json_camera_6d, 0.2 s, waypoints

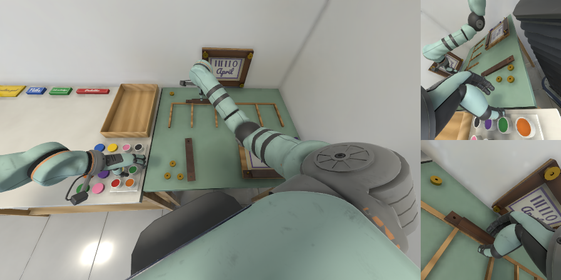R -41 -226 723, -5 58 81, 15 -80 58, 31, tips 13 18 105, 18 61 105, 3 61 105. L -257 102 475, -5 51 86, -81 49 -33, 42, tips 12 -12 105, 18 -67 106, 3 -66 105. Base. Head -27 53. Camera 573, 5 -52 -86
{"right": {"position": [-0.041, -0.226, 0.723], "rotation": [-0.987, -0.152, 0.048, 0.152, -0.800, 0.581], "gripper": 0.031, "thumb": [0.013, 0.018, 0.105], "index": [0.018, 0.061, 0.105], "middle": [0.003, 0.061, 0.105]}, "left": {"position": [-0.257, 0.102, 0.475], "rotation": [0.589, 0.707, -0.391, -0.807, 0.488, -0.334], "gripper": 0.042, "thumb": [0.012, -0.012, 0.105], "index": [0.018, -0.067, 0.106], "middle": [0.003, -0.066, 0.105]}, "base": [0.000, 0.000, 0.000], "head": [-0.473, 0.932]}

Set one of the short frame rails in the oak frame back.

{"right": {"position": [-0.022, -0.233, 0.740], "rotation": [-0.996, -0.093, 0.011, 0.078, -0.756, 0.649], "gripper": 0.047, "thumb": [0.013, 0.009, 0.104], "index": [0.018, 0.069, 0.105], "middle": [0.003, 0.069, 0.105]}, "left": {"position": [-0.256, 0.101, 0.475], "rotation": [0.589, 0.707, -0.391, -0.807, 0.487, -0.334], "gripper": 0.042, "thumb": [0.012, -0.012, 0.105], "index": [0.018, -0.067, 0.105], "middle": [0.003, -0.066, 0.105]}, "base": [0.000, 0.000, 0.000], "head": [-0.472, 0.932]}
